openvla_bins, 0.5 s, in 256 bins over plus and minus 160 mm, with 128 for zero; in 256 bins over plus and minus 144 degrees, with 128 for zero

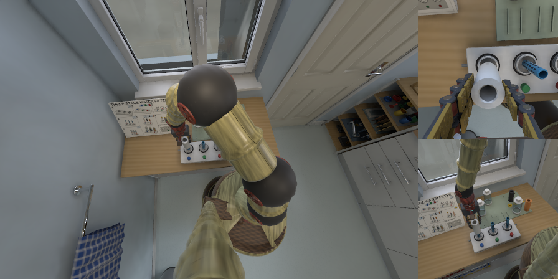R -157 7 903, 0 36 93, 100 -8 3, 46. Camera 1062, 0 -36 -93

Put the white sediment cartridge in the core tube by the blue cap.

127 145 174 128 128 128 71
